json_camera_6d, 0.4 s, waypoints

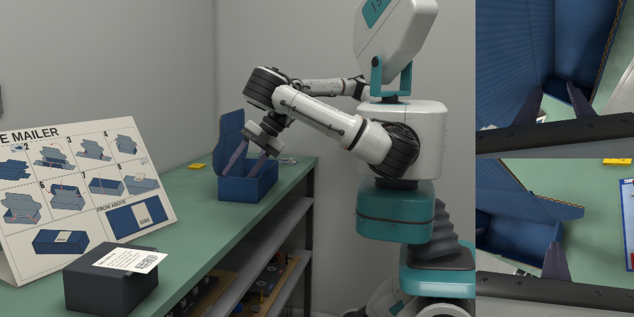R 90 -12 1550, -39 92 -1, 19 10 98, 0. L -9 58 1302, -58 81 4, 82 58 2, 54. Base. Camera 1249, -1 -98 -20
{"right": {"position": [0.090, -0.012, 1.550], "rotation": [-0.899, -0.382, 0.215, 0.193, 0.095, 0.977], "gripper": 0.000}, "left": {"position": [-0.009, 0.058, 1.302], "rotation": [0.008, -0.040, 0.999, 0.816, 0.579, 0.017], "gripper": 0.054}, "base": [0.000, 0.000, 0.000]}

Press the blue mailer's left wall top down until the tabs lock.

{"right": {"position": [0.091, -0.003, 1.554], "rotation": [-0.906, -0.368, 0.210, 0.195, 0.079, 0.978], "gripper": 0.000}, "left": {"position": [-0.011, 0.081, 1.304], "rotation": [0.011, -0.033, 0.999, 0.817, 0.577, 0.011], "gripper": 0.054}, "base": [0.000, 0.000, 0.000]}
